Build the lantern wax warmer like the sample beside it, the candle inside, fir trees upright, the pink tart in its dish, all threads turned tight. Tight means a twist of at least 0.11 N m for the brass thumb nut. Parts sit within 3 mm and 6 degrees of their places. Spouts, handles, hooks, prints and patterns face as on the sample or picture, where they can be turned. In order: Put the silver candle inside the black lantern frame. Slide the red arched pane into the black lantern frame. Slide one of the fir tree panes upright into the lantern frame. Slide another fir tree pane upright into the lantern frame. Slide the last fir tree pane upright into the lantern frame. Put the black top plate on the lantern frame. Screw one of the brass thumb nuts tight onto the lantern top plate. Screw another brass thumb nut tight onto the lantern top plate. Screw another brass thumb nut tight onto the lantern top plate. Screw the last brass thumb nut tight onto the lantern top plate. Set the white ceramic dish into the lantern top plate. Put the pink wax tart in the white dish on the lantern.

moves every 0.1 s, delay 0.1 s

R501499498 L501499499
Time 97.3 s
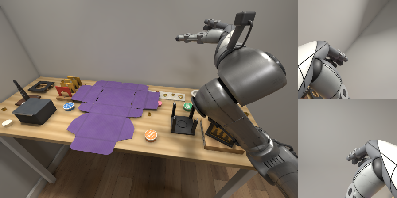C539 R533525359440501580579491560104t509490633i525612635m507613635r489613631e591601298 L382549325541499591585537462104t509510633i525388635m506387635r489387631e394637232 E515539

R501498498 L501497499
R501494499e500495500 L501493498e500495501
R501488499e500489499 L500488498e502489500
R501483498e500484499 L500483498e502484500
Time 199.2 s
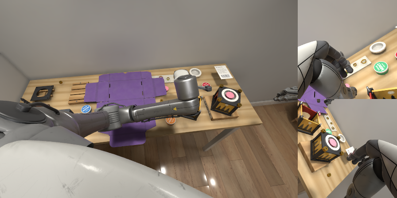C556 R638617314516597520449491585104t509490633i525612635m507613635r489613631e629610209 L540638364515597521506520402030t515472634i526426636m507427636r489457571e456630314 E524556

L448496508502483494500e474508487
L445497506501484496500e472507487
L444499505501485498500e471506488
L445500505501487499500e470504488
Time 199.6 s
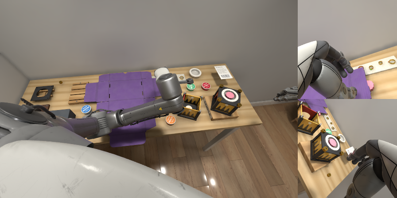C556 R638617314516597520449491585104t509490633i525612635m507613635r489613631e629610209 L519636368518595527531520407030t515472634i526426636m507427636r489457571e444634308 E524556

L444501505501488500500e468503488
L444502504501489501500e467501488
L444503503500490501500e467500488
L445502503500491502500e467498487
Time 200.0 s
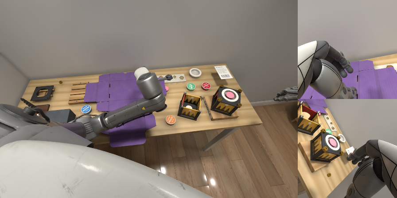C556 R638617314516597520449491585104t509490633i525612635m507613635r489613631e629610209 L495637370514594530547521414030t515472634i526426636m507427636r489457571e430636303 E524556

L446502502500491502500e468496487
L445503502500491502500e468495486
L445503503501490502500e468494485
L446502503501490502500e469493485
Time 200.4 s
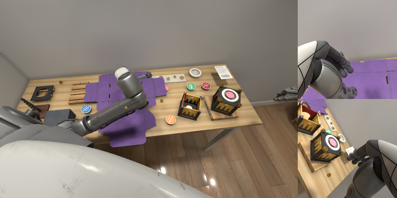C556 R638617314516597520449491585104t509490633i525612635m507613635r489613631e629610209 L471638372507595532557522421030t515472634i526426636m507427636r489457571e415634297 E524556

L445502502500491502500e470492485
L446503502500491502500e471492484
L446502503500491502500e473490484
L446502503500491502500e475489484
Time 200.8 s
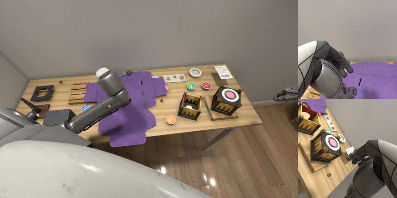C556 R638617314516597520449491585104t509490633i525612635m507613635r489613631e629610209 L447639374501595533567523430030t515472634i526426636m507427636r489457571e401631289 E524556

L446503503500491502500e476489484
L446503502500491502500e478490485
L446502502501491502500e479489485
L446502502501490502500e481489486
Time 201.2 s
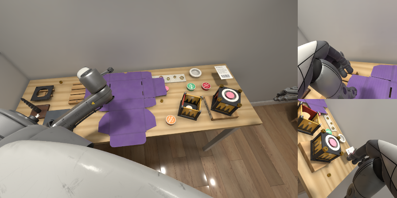C556 R638617314516597520449491585104t509490633i525612635m507613635r489613631e629609209 L423641376495595532575525439030t515472634i526426636m507427636r489457571e390626282 E524556

L446502502500490501500e484489488
L446503502500490501500e486490490
L447504502499490501500e488491492
L447505501499490501500e490492495
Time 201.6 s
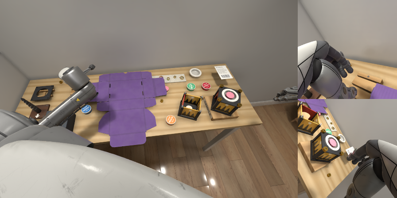C556 R638617314516597520449491585104t509490633i525612635m507613635r489613631e629610209 L396643378489595530584525452030t515472634i526426636m507427636r489457571e380620275 E524556

L446505501498489501500e491492497
L446506501498488500500e493493501
L447507500497487500500e494493503
L447508499496486500500e496494507
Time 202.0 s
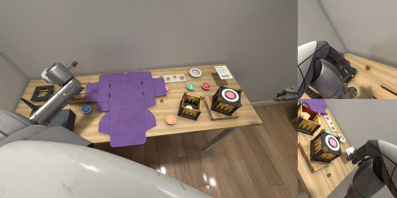C556 R638617314516597520449491585104t509490633i525612635m507613635r489613631e629609209 L375645378485596525591524465030t515472634i526426636m507427636r489457571e377617274 E524556

L447509498496486499500e497494510
L447510498495485498500e497495513
L447511498494485498500e498494519
L448511498494485498500e499493522
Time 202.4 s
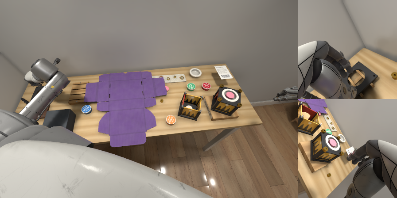C556 R638617314516597520449491585104t509490633i525612635m507613635r489613631e629609209 L351649378483598514597519484030t515472634i526426636m507427636r489457571e375614277 E524556

L449512497494484497500e500491525
L452511497495485497500
L462509498496488498500
L473505498497491499500
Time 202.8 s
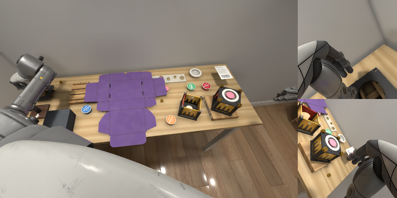C556 R638617314516597520449491585104t509490633i525612635m507613635r489613631e630610209 L330655377486599502599514504030t515472634i526426636m507427636r489457571e375610287 E524556

L486502498
L496500499499499501500
hold
hold
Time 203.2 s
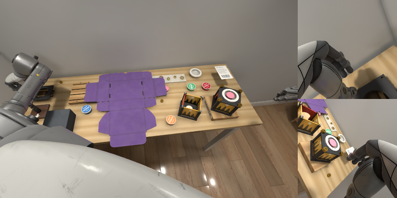C556 R638617314516597520449491585104t509490633i525612635m507613635r489613631e630610209 L324656377487599499599514510030t515472634i526426636m507427636r489457571e376608292 E524556

hold
hold
L502499499
L503499499
hold
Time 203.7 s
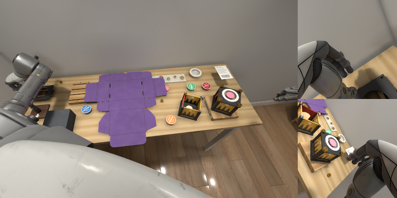C556 R638617314516597520449491585104t509490633i525612635m507613635r489613631e630610209 L324656377486599499599514510030t515472634i526426636m507427636r489457571e376608292 E524556

hold
hold
L499510504
L498522508
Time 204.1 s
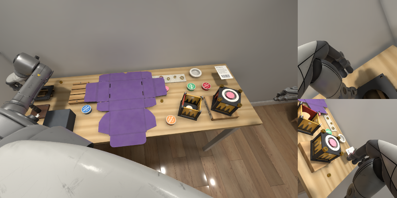C556 R638617314516597520449491585104t509490633i525612635m507613635r489613631e630610209 L324658378486599499599514510030t515472634i526426636m507427636r489457571e377609294 E524556

L499528507
L500528504
L500523501
L500515499
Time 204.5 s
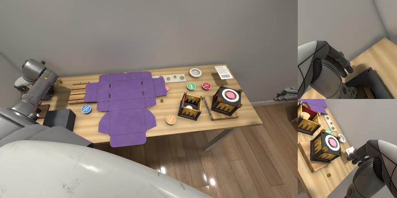C556 R638617314516597520449491585104t509490633i525612635m507613635r489613631e630610209 L324670380486599498599514510030t515472634i526426636m507427636r489457571e382611298 E524556

L500507499
hold
hold
hold
hold
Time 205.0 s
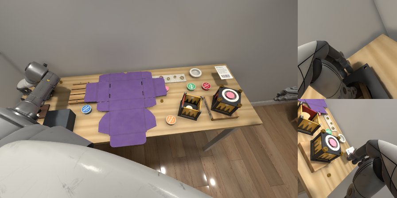C556 R638617314516597520449491585104t509490633i525612635m507613635r489613631e630610209 L324672380486599499599514510030t515472634i526426636m507427636r489457571e382612299 E524556

hold
L500498498
hold
L500499498
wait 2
Lt500498500i500503500m500502500
Lt501495500i500506500m500506500
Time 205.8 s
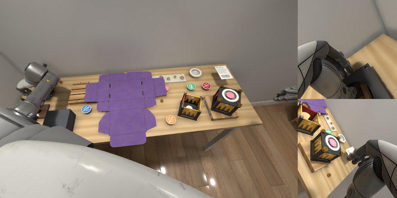C556 R638617314516597520449491585104t509490633i525612635m507613635r489613631e630610209 L324672380486599499599514510030t515472634i526426636m507427636r489457571e382612299 E524556

L501498499
Lt501496500i500506500m500506500
Lt501497501i500506500m500506500
Lt501497500i500506499m500506499
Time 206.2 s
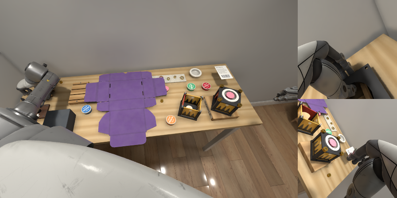C556 R638617314516597520449491585104t509490633i525612635m507613635r489613631e630610209 L324672380486599499599514510018t516468634i526433636m507433636r489457571e382612299 E524556

Lt500496499i499503499m500503499
Lt502484494i498507497m499507496r500499498
Lt503473490i498511496m499511494r500500497
Lt503470488i498514495m499513493r500500497
Lt503471489m499514494r500500497
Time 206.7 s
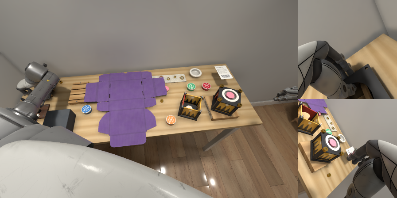C556 R638617314516597520449491585104t509490633i525612635m507613635r489613631e630610209 L324672380486599499599514510015t516466634i525435635m507435635r489456569e382612299 E524556

Lt503471489r500500497
Lt503471489r500500497
Lt503471489r500500497
Lt503471489r500499497
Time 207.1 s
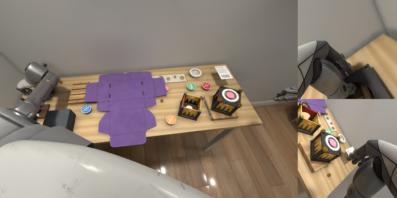C556 R638617314516597520449491585104t509490633i525612635m507613635r489613631e630610209 L324672380486599499599514510014t516466634i526435635m507436635r489456565e382612299 E524556

L500496499t503471488r500499497
L502485498t503471488e493495496
L507474498501502501500t503472488r500499498
L523472498503508502500t502472489
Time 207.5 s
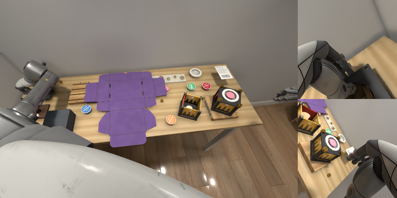C556 R638617314516597520449491585104t509490633i525612635m507613635r489613631e630609209 L325668380486599499599514509014t516466634i526435635m507436635r489455562e381611297 E524556

L541474497505513502500t502472489i497514495r500499499
L551479496505516503500t502472489r500499499
L554482497505517503500t502471489e497507469
L555485497506517503500t502471489e498505473
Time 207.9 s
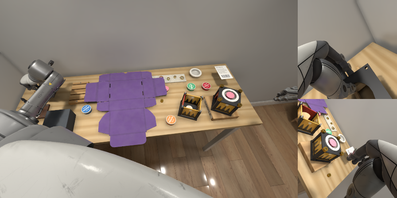C556 R638617314516597520449491585104t509490633i525612635m507613635r489613631e630610209 L345657379482598511597519488014t516466634i525435635m506436635r489454560e377614282 E524556

L555486497506517503500t502471489e500505477
L555487497505517502500t502471489e501505482
L555488497504516501500t502471489e502506487
L555490497503515500500t502471489i499514495e504506492
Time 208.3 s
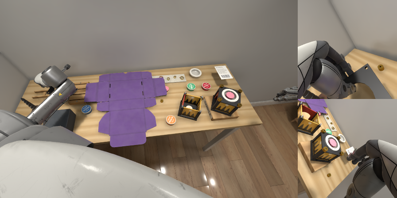C556 R638617314516597520449491585104t509490633i525612635m507613635r489613631e630610209 L366653378481596522592525468014t516466634i524436635m506436635r489454560e377616274 E524556

L556490497503514500500t502471489e506506496
L556491497503513500500t502471488e507507500
L556492497502512499500t502471488e509508503
L555493497501511499500t502471488e511509507
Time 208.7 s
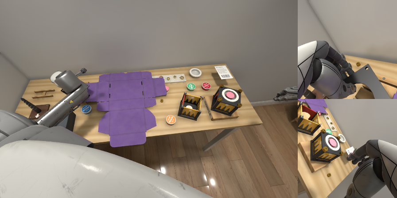C556 R638617314516597520449491585104t509490633i525612635m507613635r489613631e629609209 L390648377485594529583528452014t516466634i526436635m506436635r489454560e379619271 E524556

L555494497501511499500t501471488e513510510
L556495497500510498500t501471488e515511512
L556495497500510498500t501471488e518511514
L555495497500510498500t501471488e519512516
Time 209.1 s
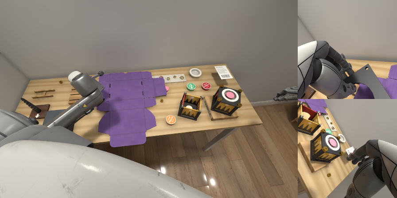C556 R638617314516597520449491585104t509490633i525612635m507613635r489613631e629610209 L414646376491594532575527440014t516466634i526436635m506436635r489454560e384623275 E524556

L555495496500510498500t501471488e521513517
L555495496499509498500t501471488e523512518
L556495497499509498500t501471488e526512520
L555495497500510498500t501471488e527511519
